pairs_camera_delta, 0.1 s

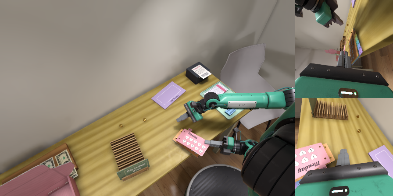R 179 123 1036, -72 52 46, -42 -85 31, 0. L 312 235 966, -97 -9 24, 13 63 76, 1. Base. Camera 983, -6 -60 -80

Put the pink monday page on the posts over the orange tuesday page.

R: position x=+0 y=+0 z=+0 | L: position x=-11 y=-6 z=+8 rotation rx=-0.1 ry=-0.3 rz=-0.4 grip=-1
